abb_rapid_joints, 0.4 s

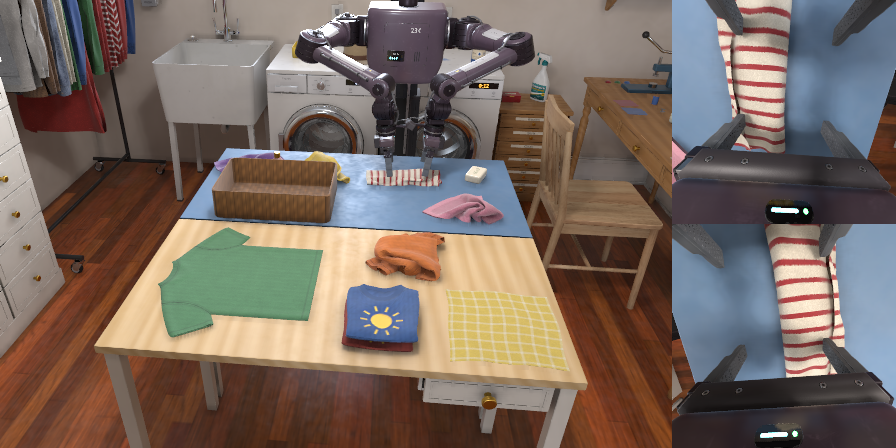R joints 92 22 -110 95 -62 2 72, 467 -33 34, 1 14 -99, 100 0 1, 110. L joints 94 32 -112 101 -62 2 69, 462 88 40, 1 -14 -99, -100 -1 -1, 110. Torso joints 707. Base. Camera 2268 -43 870, -85 -8 -51, -10 99 0
T_ROB_R: MoveAbsJ [92.4,22.4,-110.4,94.8,-62.3,2.5,72.2], vmax, fine, tool0;
T_ROB_R: g_MoveTo 110.0;
T_ROB_L: MoveAbsJ [94.4,31.7,-112.0,100.8,-62.4,2.3,68.9], vmax, fine, tool0;
T_ROB_L: g_MoveTo 109.8;
Set_torso [707.4];
Set_base [0.0,0.0,0.0];

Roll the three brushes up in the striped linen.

T_ROB_R: MoveAbsJ [92.0,21.6,-110.7,93.3,-62.4,2.8,71.6], vmax, fine, tool0;
T_ROB_L: MoveAbsJ [93.7,30.9,-112.3,99.4,-62.3,2.6,68.3], vmax, fine, tool0;
